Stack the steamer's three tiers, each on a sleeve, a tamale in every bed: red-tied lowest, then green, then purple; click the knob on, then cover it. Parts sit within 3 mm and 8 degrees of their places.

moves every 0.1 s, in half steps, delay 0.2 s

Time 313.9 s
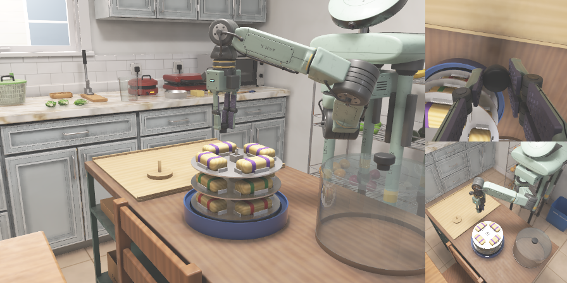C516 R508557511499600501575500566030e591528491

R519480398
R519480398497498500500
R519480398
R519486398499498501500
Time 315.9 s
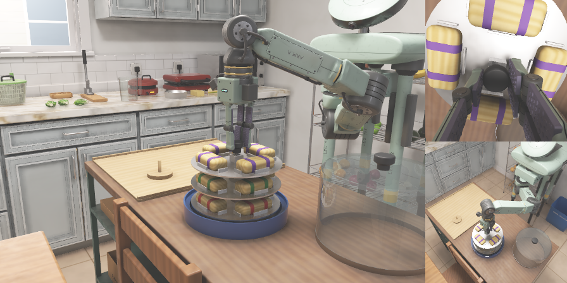C516 R514559467500600500573500568030e595534487

R500508500
R500516500
R500520500
R500528500
hold
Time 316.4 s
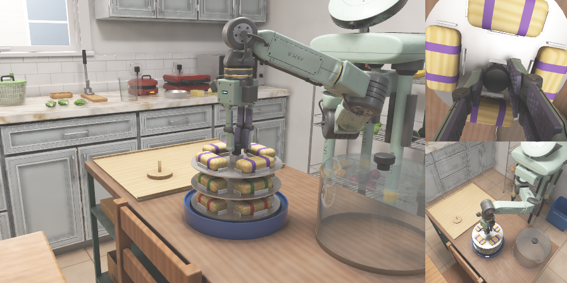C516 R514560467499600500573501568030e596534487

R499528499
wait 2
R500520500
R500512500
R500504500
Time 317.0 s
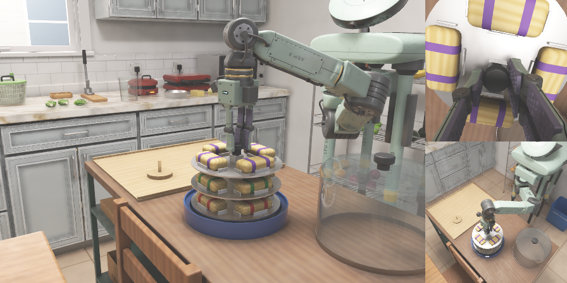C516 R514560467499600499573502568029e596534486

R500498500501500499500
R500496500
hold
hold
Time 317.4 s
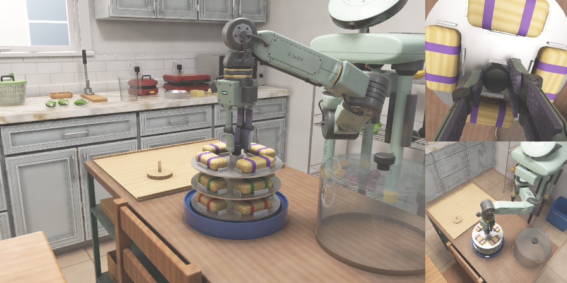C516 R514560467500600500573500568030e595534487

R500498500500500500514
hold
R500500500
hold
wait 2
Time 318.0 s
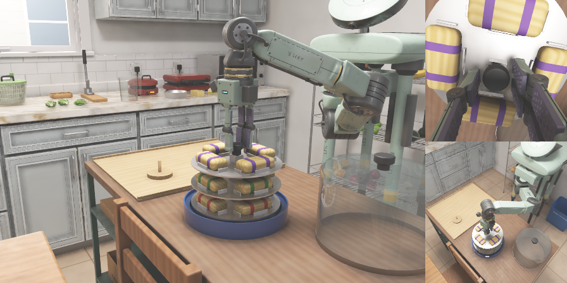C516 R514560467500600500573500568042e596534487

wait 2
R503476500501498499500
R510454496501496501514
R535458487504486507500
R563476472511474511500
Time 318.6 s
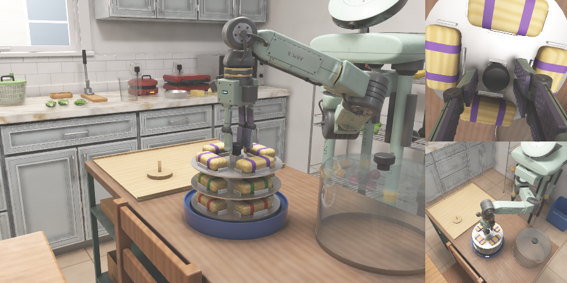C516 R515560467500600500573500568044e595533487

R579490465514468514500
R582494462514466517500
R580496467511468517500
R582496465510468518500
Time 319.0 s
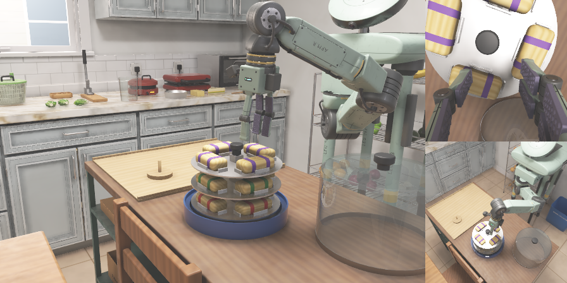C516 R526552462492599506561500579058e606533486

R579496465510468518500
R580496464510468518500
R579496465507468518500
R579494465506468520500
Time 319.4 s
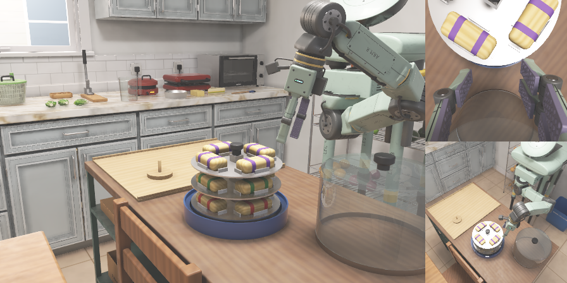C516 R544551454476597510539500592058e627538486

R579494465503468520500
R580496464503466520500
R582496462503466520500
R582496462500468520500
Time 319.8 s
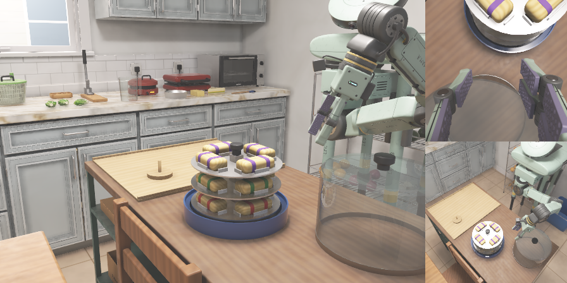C516 R559550448462592507519500598058e645544489

R577494464500470520500
R576494465499470518500
R562496471497474517500
R545498480497482511500
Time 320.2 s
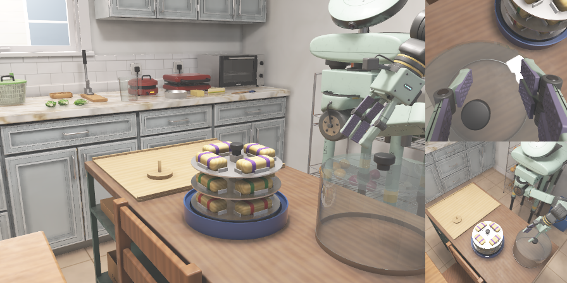C516 R576549440448585497494500600058e660550496

R525498488499490504500
hold
R500500500500500500500
hold
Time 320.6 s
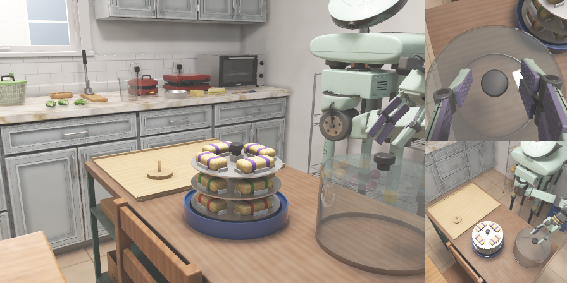C516 R589548434440579486478500597058e668554501

R500504500
R499514499
R499526499e509510506
R500530500
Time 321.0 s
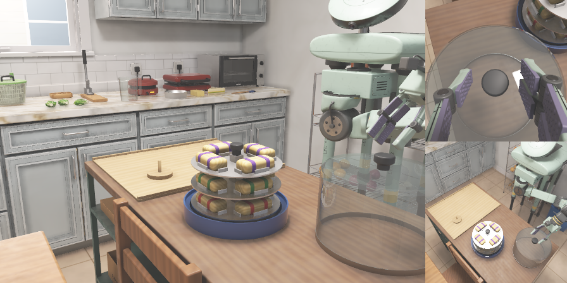C516 R589549434440579486477500597058e668555501

R500528500
R500526500
R500524500
R500514500
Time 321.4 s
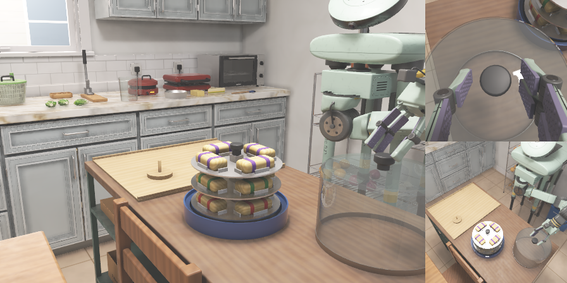C516 R588554434440579486477500597058e669557502

hold
hold
R501500499500500500471
hold
hold
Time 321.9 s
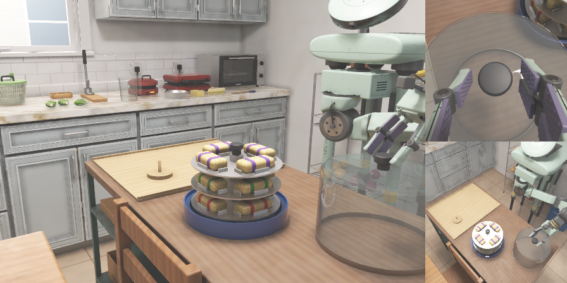C516 R588557434440579486478500597058e670560502

hold
hold
hold
hold
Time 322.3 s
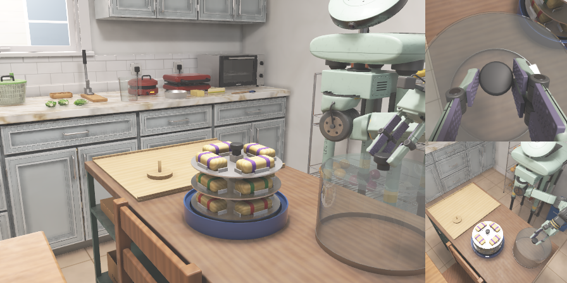C516 R588557434440579486478500597040e670560502

hold
hold
hold
R500472500
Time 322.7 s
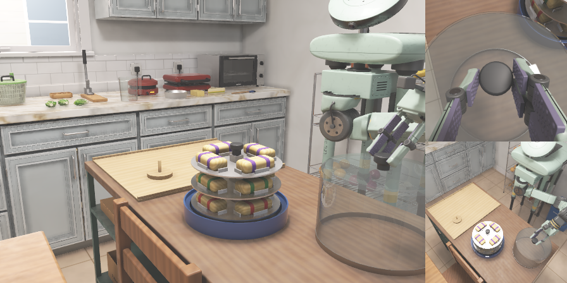C516 R588557434440579486478500597039e670560502

R500444500
R499412501
R500392503
R500386503
